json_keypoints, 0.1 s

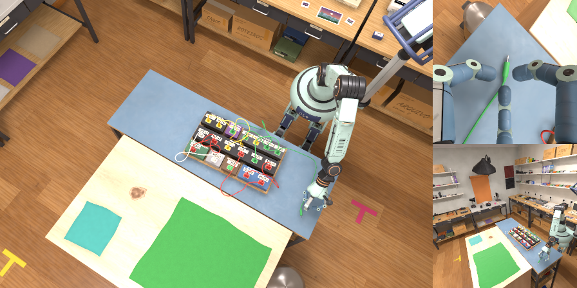R 574 213 62, 62 9 -78, 22 -97 6, 23, tips 0 -20 132, 17 9 133, -17 10 133. Base. Camera 1089 -24 1626, -34 -18 -92, -51 86 2
{"arm": {"points": [499.5, 201.9, 155.5, 569.4, 233.8, 60.8, 578.8, 191.7, 63.5], "thumb": [0.0, -20.0, 132.2], "index": [16.7, 9.4, 132.6], "middle": [-17.2, 9.5, 132.8]}, "base": [0.0, 0.0, 0.000]}

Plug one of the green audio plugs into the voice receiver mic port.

{"arm": {"points": [499.3, 198.1, 159.3, 564.2, 233.8, 62.4, 582.1, 195.0, 69.8], "thumb": [0.0, -20.2, 132.3], "index": [17.0, 9.5, 132.8], "middle": [-17.5, 9.6, 132.9]}, "base": [0.0, -0.1, 0.000]}
